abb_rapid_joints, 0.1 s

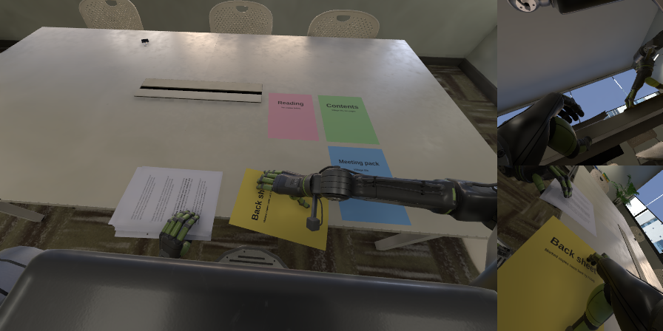R joints 61 51 -99 124 39 -40 16, 342 -86 745, 13 -4 -99, 33 94 1, 96, tips 18 -37 105, 21 130 107, 4 131 108, -13 131 105, -31 125 83. L joints -45 13 -3 94 -7 69 19, 231 181 752, 89 -42 -19, -21 0 -98, 39, tips 15 -20 124, 21 -74 125, 4 -74 125, -12 -75 122, -27 -77 109. Torso joints 370. Base. Head 5 58. Camera 87 6 1325, 54 4 -84, 8 -100 0
T_ROB_R: MoveAbsJ [61.5,51.3,-99.1,124.4,38.9,-40.3,15.6], vmax, fine, tool0;
T_ROB_R: g_MoveTo 96.0;
T_ROB_R: Set_thumb [18.1,-37.2,105.5];
T_ROB_R: Set_index [21.0,130.1,106.7];
T_ROB_R: Set_middle [3.9,130.6,108.0];
T_ROB_R: Set_ring [-12.6,130.9,104.7];
T_ROB_R: Set_little [-30.8,125.1,83.3];
T_ROB_L: MoveAbsJ [-44.6,12.8,-2.7,93.8,-6.8,69.1,19.1], vmax, fine, tool0;
T_ROB_L: g_MoveTo 39.1;
T_ROB_L: Set_thumb [15.2,-19.8,124.1];
T_ROB_L: Set_index [21.2,-73.8,125.2];
T_ROB_L: Set_middle [4.0,-73.9,124.9];
T_ROB_L: Set_ring [-12.5,-75.5,122.0];
T_ROB_L: Set_little [-27.3,-77.2,109.4];
Set_torso [370.4];
Set_base [0.0,0.0,0.0];
Set_head [4.6,57.6];

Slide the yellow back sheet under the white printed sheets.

T_ROB_R: MoveAbsJ [65.0,51.7,-104.2,122.7,46.0,-33.3,4.0], vmax, fine, tool0;
T_ROB_R: Set_thumb [14.7,-33.1,108.6];
T_ROB_R: Set_index [22.0,129.1,107.6];
T_ROB_R: Set_middle [3.9,130.0,108.4];
T_ROB_R: Set_little [-31.0,125.3,83.9];
T_ROB_L: MoveAbsJ [-44.6,12.8,-2.7,93.9,-6.8,69.0,19.2], vmax, fine, tool0;
T_ROB_L: Set_thumb [15.3,-19.5,124.2];
T_ROB_L: Set_index [21.2,-74.2,125.1];
T_ROB_L: Set_middle [4.0,-73.1,124.9];
T_ROB_L: Set_ring [-12.5,-75.3,121.9];
T_ROB_L: Set_little [-27.3,-77.0,109.5];
Set_base [0.1,0.0,0.0];
Set_head [4.5,57.5];
